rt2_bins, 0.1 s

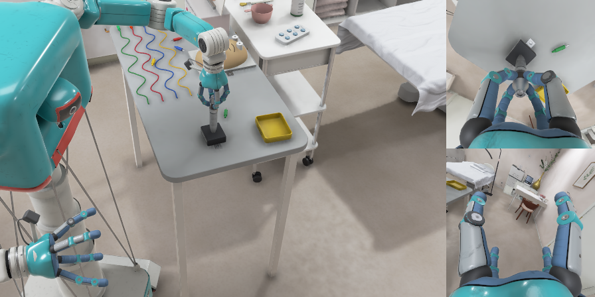R 319 -382 1143, 90 42 -7, 38 -87 -32, 126, tips 0 -73 123, 72 0 123, 0 72 123, -72 0 123. L 463 266 1000, 1 0 -100, -39 92 0, 18, tips 0 15 123, 16 0 123, 0 -16 123, -16 0 122. Base. Camera 615 -897 1961, -7 71 -70, 99 12 2

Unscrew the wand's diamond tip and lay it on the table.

0 128 128 128 128 128 128 0 128 128 128 128 128 128 128 128 128 128 128 128 128 128 130 128 128 128 248 128 128 128 128 128 128 128 128 128 128 128 128 128 128 128
